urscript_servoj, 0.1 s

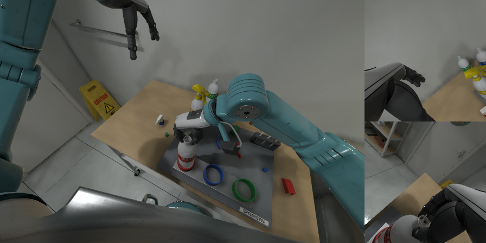R joints 65 19 -61 125 66 -84 15, 326 38 1049, -3 0 -100, 20 98 -1, 18, tips 16 29 124, 20 62 125, 4 61 125. L joints 92 43 -45 111 69 -102 43, 497 200 1256, 10 -3 -99, -97 22 -11, 96, tips 15 12 123, 21 -106 124, 4 -106 125. Torso joints 347. Base. Camera 129 15 1397, 61 12 -78, 20 -98 0
servoj([1.1392, 0.3242, -1.0600, 2.1735, 1.1537, -1.4727, 0.2561]) # right
rq_move(208) # right
set_thumb([0.016, 0.029, 0.124]) # right
set_index([0.020, 0.062, 0.125]) # right
set_middle([0.004, 0.061, 0.125]) # right
servoj([1.6076, 0.7571, -0.7859, 1.9329, 1.1987, -1.7749, 0.7429]) # left
rq_move(0) # left
set_thumb([0.015, 0.012, 0.123]) # left
set_index([0.021, -0.106, 0.124]) # left
set_middle([0.004, -0.106, 0.125]) # left
set_torso([0.347])
set_base([0.000, 0.000, 0.0000])

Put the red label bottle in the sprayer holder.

servoj([1.1261, 0.3315, -1.0673, 2.1722, 1.1442, -1.4629, 0.2467]) # right
rq_move(247) # right
set_thumb([0.018, 0.048, 0.119]) # right
set_index([0.021, 0.049, 0.121]) # right
set_middle([0.005, 0.055, 0.122]) # right
set_base([0.000, 0.000, -0.0005])
